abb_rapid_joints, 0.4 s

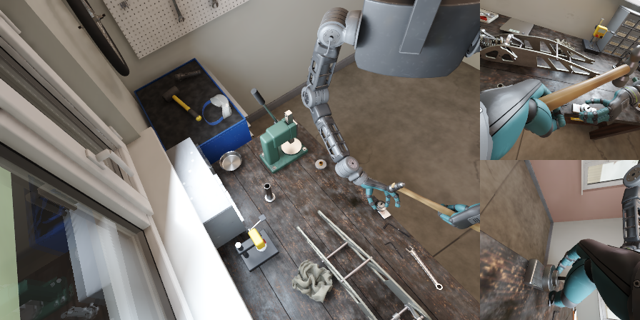R joints 1 13 -40 84 73 -34 -132, 408 64 38, 66 38 -65, -42 90 11, 51, tips 15 23 124, 21 71 126, 4 106 125, -13 107 122. L joints 5 46 -18 97 85 -69 6, 417 238 165, -51 -52 -68, -86 39 34, 0, tips 11 -58 112, 20 -39 109, 5 -39 70, -8 -35 61. Torso joints 664. Base. Camera 968 -103 1243, -43 -35 -83, -36 91 -20
T_ROB_R: MoveAbsJ [0.5,13.3,-40.0,84.3,73.0,-34.3,-131.8], vmax, fine, tool0;
T_ROB_R: g_MoveTo 50.6;
T_ROB_R: Set_thumb [15.1,22.8,124.0];
T_ROB_R: Set_index [21.3,70.7,125.9];
T_ROB_R: Set_middle [3.7,106.1,125.2];
T_ROB_R: Set_ring [-12.7,106.8,121.9];
T_ROB_L: MoveAbsJ [4.9,46.4,-18.5,96.6,84.8,-69.5,5.8], vmax, fine, tool0;
T_ROB_L: g_MoveTo 0.0;
T_ROB_L: Set_thumb [11.2,-57.6,111.6];
T_ROB_L: Set_index [19.9,-38.7,109.1];
T_ROB_L: Set_middle [5.2,-38.5,69.7];
T_ROB_L: Set_ring [-8.2,-34.9,60.9];
Set_torso [663.7];
Set_base [0.0,0.0,0.0];

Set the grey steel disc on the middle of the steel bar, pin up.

T_ROB_R: MoveAbsJ [-0.1,13.6,-40.3,85.5,71.7,-34.1,-130.5], vmax, fine, tool0;
T_ROB_R: g_MoveTo 51.5;
T_ROB_R: Set_thumb [15.3,23.4,123.5];
T_ROB_R: Set_index [21.3,72.7,125.9];
T_ROB_R: Set_middle [3.7,106.3,125.1];
T_ROB_R: Set_ring [-12.7,106.7,121.9];
T_ROB_L: MoveAbsJ [4.8,46.2,-18.1,96.2,85.7,-69.5,5.0], vmax, fine, tool0;
T_ROB_L: Set_thumb [16.5,-79.0,95.2];
T_ROB_L: Set_index [18.8,-32.1,104.8];
T_ROB_L: Set_middle [6.1,-36.5,68.2];
T_ROB_L: Set_ring [-8.0,-37.9,58.2];
Set_base [0.1,0.0,0.0];
